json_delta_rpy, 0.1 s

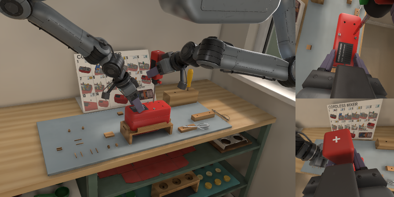R 222 51 301, 78 24 -58, 30 -96 0, 46. L 228 120 164, 2 -50 -87, -100 -5 0, 60. Base. Camera -599 491 642, 80 -41 -44, -42 -91 7

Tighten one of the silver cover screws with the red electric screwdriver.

{"right": {"position": {"x": 11.8, "y": 0.9, "z": 1.0}, "grip": 0.38}}
